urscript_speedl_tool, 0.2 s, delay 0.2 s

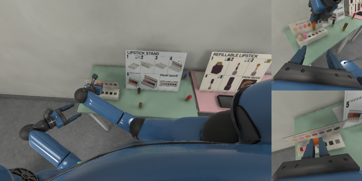R -245 650 424, 6 71 70, 98 7 -16, 18. L -372 670 259, 59 45 67, 68 18 -72, 69. Base. Camera 797, 0 86 51, 100 0 0

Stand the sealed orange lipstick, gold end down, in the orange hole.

speedl(in_tool([-0.016, -0.036, 0.020, -0.03, -0.03, -0.11]), a=5) # right
rq_move(228) # right
speedl(in_tool([0.000, 0.000, 0.000, 0.00, 0.00, 0.00]), a=5) # left
rq_move(68) # left
set_base([0.000, 0.000, 0.00])
